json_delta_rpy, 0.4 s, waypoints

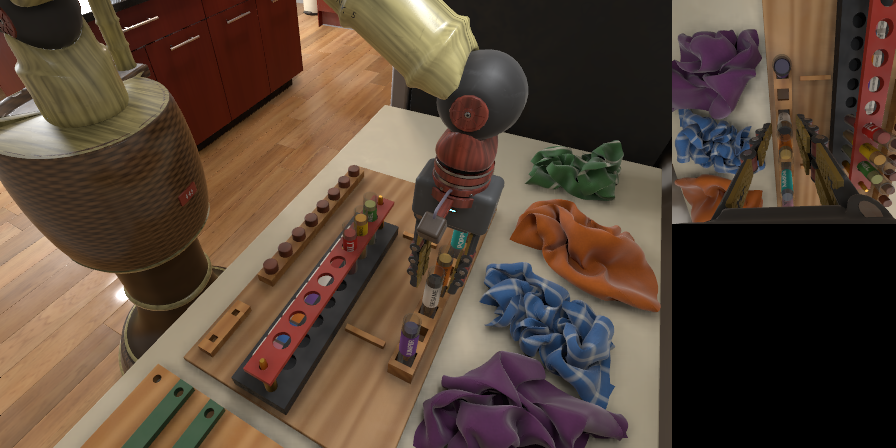R 771 -163 132, -1 0 -100, -98 21 1, 39. Camera 759 -543 595, -25 67 -70, 95 31 -4

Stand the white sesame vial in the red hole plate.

{"arm": {"position": {"x": -1.0, "y": -0.4, "z": -10.2}, "rotation": {"roll": 0.3, "pitch": -0.3, "yaw": 0.0}, "grip": 0.12}}
